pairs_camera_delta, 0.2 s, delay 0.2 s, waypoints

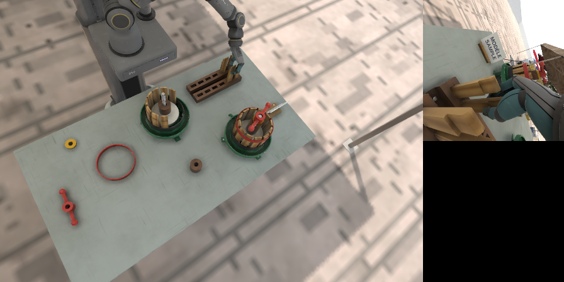R 100 -342 1150, -40 53 75, 57 79 -25, 8, tips 12 28 105, 20 49 105, 5 49 105. Base. Camera 1775, 13 -38 -92

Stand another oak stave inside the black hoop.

position x=+4 y=-10 z=-28 rotation rx=+0.1 ry=+0.1 rz=+0.0 grip=-8 thumb thumb_x=+2 thumb_y=+16 thumb_z=-6 index index_x=-1 index_y=-7 index_z=-3 middle middle_x=+0 middle_y=-7 middle_z=-3 | base forward=+0 left=+0 turn_left=+0.0
